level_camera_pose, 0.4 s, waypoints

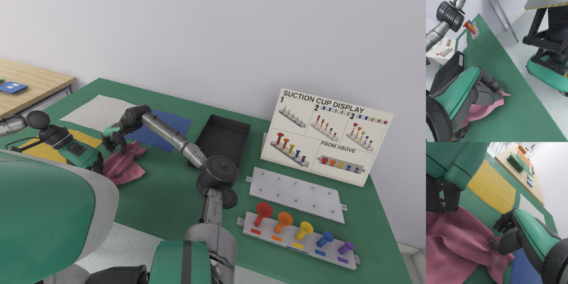R -303 588 563, -3 100 0, -96 -3 27, 29, tips 15 25 124, 21 69 126, 4 69 126, -13 69 122, -27 71 110. L -333 572 410, 0 100 1, -96 0 27, 0, tips 14 -39 125, 22 -52 126, 4 -52 126, -13 -47 122, -28 -49 109. Base. Camera 619, 8 67 74, 99 -11 0
R424647391497600500404497527029t500500500i500500500m500500500r500500500l500500500 L417643352500600501404500527000t500500500i500500500m500500500r500500500l500500500 B500500500

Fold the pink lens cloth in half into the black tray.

R424650391497600500404497527029t500501501 Lt503478492i498512495m500505498r500499500
